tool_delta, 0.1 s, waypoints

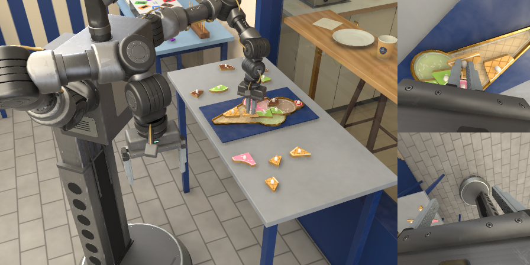R -114 660 720, 0 100 0, -95 0 -31, 110. L 195 1029 1498, 0 100 0, -86 0 51, 13. Base. Camera 1945, -2 61 80, 100 3 0

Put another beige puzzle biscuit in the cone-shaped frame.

R500500501500499499500 L500500506500500501499 B500500501
